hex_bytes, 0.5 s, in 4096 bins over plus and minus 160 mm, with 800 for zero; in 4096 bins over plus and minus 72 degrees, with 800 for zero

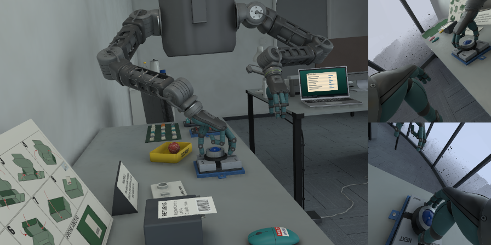R 76 328 1073, -1 100 0, 98 1 -19, 75, tips 15 2 124, 24 91 126, 7 92 125, -10 40 66. L 316 259 1258, 0 100 -1, -7 1 100, 88, tips 15 5 124, 24 -98 125, 6 -99 125, -10 -40 66. Base. Camera 391, -2 21 98, 100 8 0

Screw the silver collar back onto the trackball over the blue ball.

8087FE8057FF7FF37A38B800800800800800800800800800800800800800800800800800800147800800800800800800800800800800800800800800800
